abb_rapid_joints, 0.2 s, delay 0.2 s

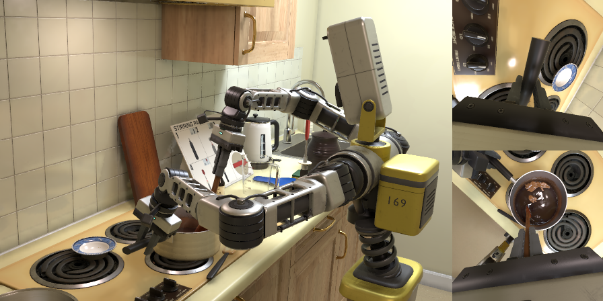R joints 113 -8 -88 72 -75 83 21, 408 160 248, 14 20 -97, 87 -49 2, 9. L joints 67 80 -68 109 -108 70 124, 466 401 93, 42 4 -91, 91 4 42, 23. Torso joints 466. Base. Camera -375 1341 673, 52 -81 -25, -83 -55 4
T_ROB_R: MoveAbsJ [112.7,-7.8,-87.6,72.3,-74.7,83.1,21.2], vmax, fine, tool0;
T_ROB_R: g_MoveTo 8.6;
T_ROB_L: MoveAbsJ [66.9,80.1,-67.7,109.3,-108.3,70.4,123.8], vmax, fine, tool0;
T_ROB_L: g_MoveTo 22.9;
Set_torso [466.2];
Set_base [0.0,0.0,0.0];

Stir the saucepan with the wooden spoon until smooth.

T_ROB_R: MoveAbsJ [109.9,-18.2,-88.8,52.7,-78.6,77.7,11.9], vmax, fine, tool0;
T_ROB_R: g_MoveTo 0.0;
T_ROB_L: MoveAbsJ [66.9,80.0,-67.8,109.2,-108.3,70.5,123.7], vmax, fine, tool0;
T_ROB_L: g_MoveTo 17.3;
Set_base [-0.1,0.0,0.0];
